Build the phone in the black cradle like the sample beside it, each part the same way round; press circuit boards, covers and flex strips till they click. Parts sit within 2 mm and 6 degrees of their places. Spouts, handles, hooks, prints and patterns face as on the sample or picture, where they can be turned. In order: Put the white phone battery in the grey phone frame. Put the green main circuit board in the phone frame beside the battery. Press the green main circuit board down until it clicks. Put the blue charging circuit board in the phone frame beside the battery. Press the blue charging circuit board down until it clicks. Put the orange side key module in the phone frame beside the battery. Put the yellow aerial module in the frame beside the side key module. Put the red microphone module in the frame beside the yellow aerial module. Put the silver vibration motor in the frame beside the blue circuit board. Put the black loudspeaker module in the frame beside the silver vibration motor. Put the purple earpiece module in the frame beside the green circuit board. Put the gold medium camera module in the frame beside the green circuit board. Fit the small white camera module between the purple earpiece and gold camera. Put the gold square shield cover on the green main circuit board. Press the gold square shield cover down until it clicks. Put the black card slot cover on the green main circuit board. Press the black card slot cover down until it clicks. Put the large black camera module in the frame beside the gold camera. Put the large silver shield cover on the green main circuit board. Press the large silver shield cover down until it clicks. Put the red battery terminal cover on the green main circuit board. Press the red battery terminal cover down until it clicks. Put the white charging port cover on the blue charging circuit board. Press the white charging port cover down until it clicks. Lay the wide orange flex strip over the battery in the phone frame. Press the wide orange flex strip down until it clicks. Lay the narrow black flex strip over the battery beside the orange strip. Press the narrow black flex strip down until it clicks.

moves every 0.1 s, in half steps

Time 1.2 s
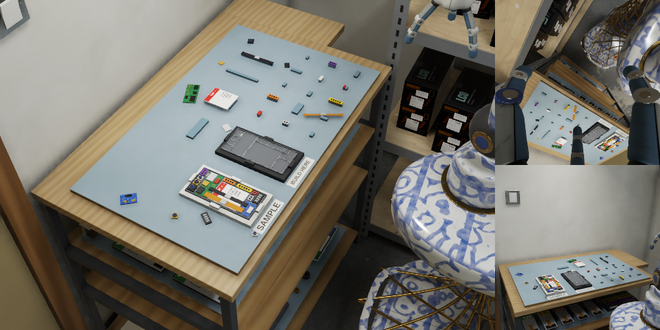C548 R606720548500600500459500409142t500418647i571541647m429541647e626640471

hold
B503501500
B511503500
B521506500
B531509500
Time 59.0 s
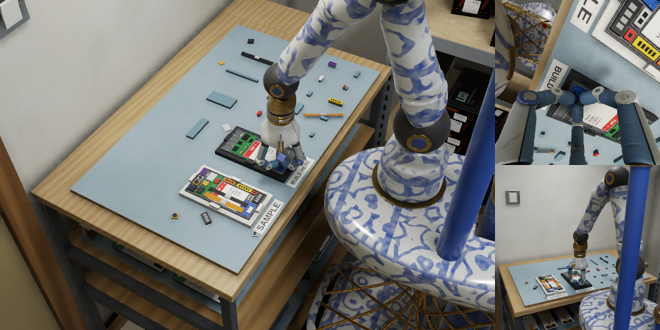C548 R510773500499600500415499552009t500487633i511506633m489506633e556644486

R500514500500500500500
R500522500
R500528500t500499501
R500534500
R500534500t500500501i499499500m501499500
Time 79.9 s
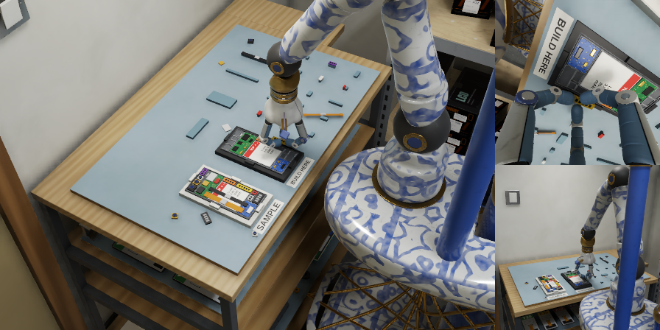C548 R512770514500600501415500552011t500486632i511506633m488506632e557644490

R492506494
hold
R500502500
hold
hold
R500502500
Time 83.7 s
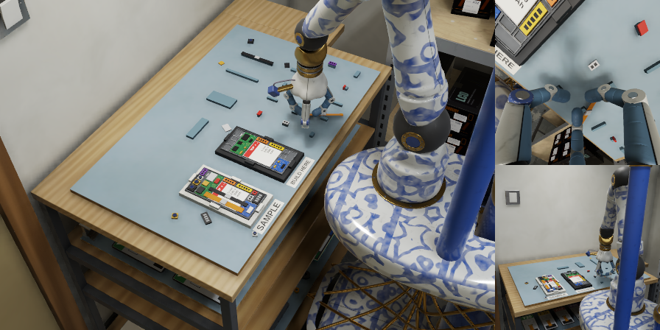C548 R530769537500600500526500596025t500480633i518510633m482510632e560644495

R546500560500594500500
R546500560501594498500
R548500559501594498500
R548500559501594498500
R546500560501592498500
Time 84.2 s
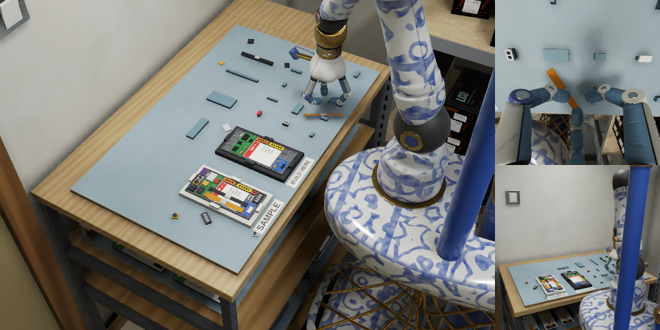C548 R543769553500600500590500543025t500480633i518510633m482510632e557646501

R545500559501592498500
R546500558500592500500
R544500556502590501500
R539504550503578500500
R530512537501558498500
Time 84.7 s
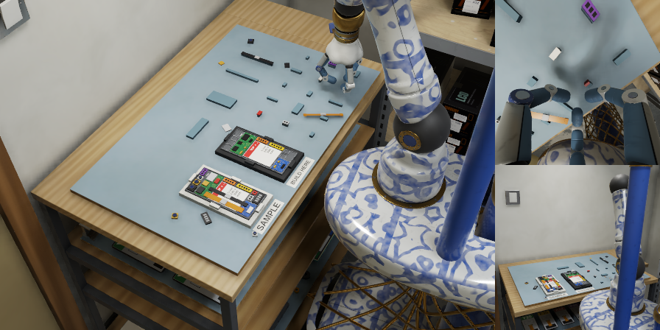C548 R554770567500600500594500465025t500480633i518510633m482510632e552650509

R518516522500536500500
R508514512500516500500
R503508503
R498504499
hold
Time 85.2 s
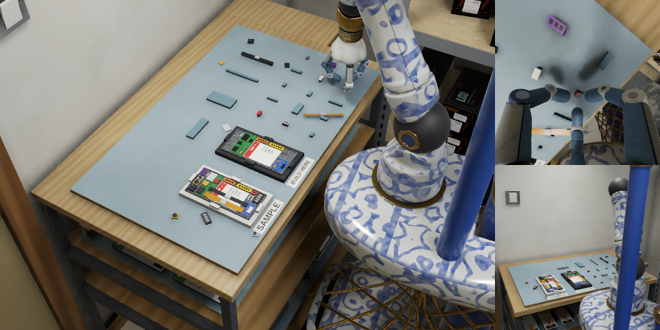C548 R557773570500600500587500450025t500480633i518510633m482510632e549653513

hold
hold
R501502498t500506500i495498500m504498500
R503506500
R503510500501502498500t500506500i495497500m504498500
R503512500t500504500i496497500m504498500
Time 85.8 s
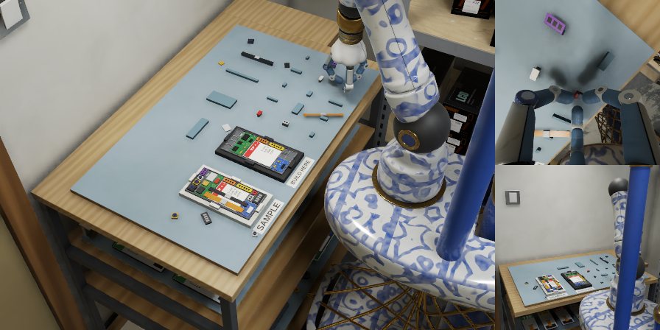C548 R557774570501600500587500450015t500486633i513508633m485508632e549653513

R501510498t500504500i496497500m504498500
R501508498t500504500i495497500m504498500
R500504500t500505500i495497500m504498500
Rt500505500i495497500m504498500
Rt500500499i499500499m504498500
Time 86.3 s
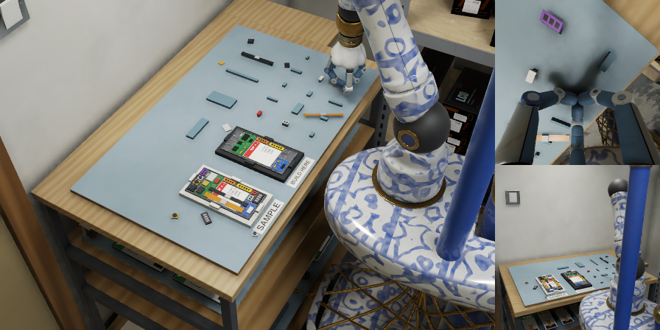C548 R557776570501600501586499450003t500491634i508505634m491505633e548654514

Rt500499499m504497500
Rt500503499i497498498m501499499
hold
Rt500503499
hold
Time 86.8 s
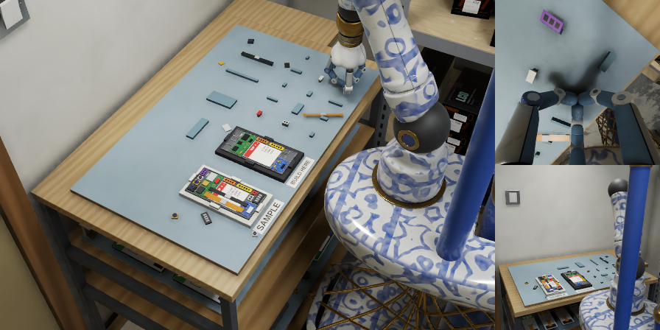C548 R557776570501600501586499450003t500491633i508505634m492505633e548654514

Rt500503498m502499498
R501500498i496497497
R501498498
R501496498
R501496498
R500494500
R500494500
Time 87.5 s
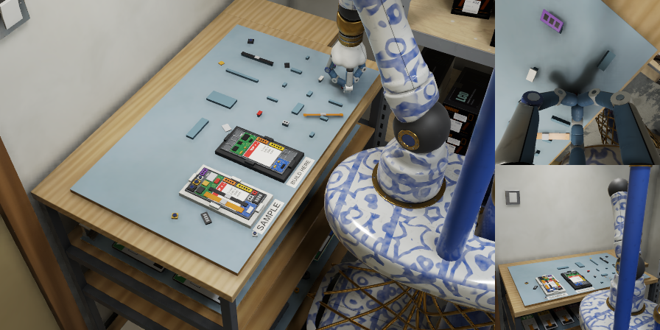C548 R557775570501600500586499450000t500492633i506504633m492504632e549654513

hold
hold
hold
hold
R499496502
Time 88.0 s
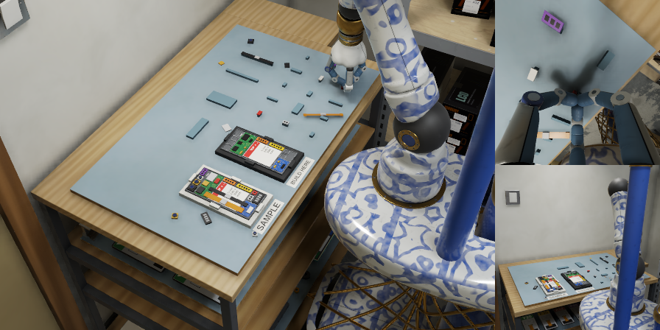C548 R557774570501600501586499450000t500492633i506504633m492504632e549653513

R499494502t500500499i500500499m499501500
R499492502t500493500i506503500m495503501
R497492500t500488501i511506500m491506501
Rt500489500i510506500m491505501
R499498502
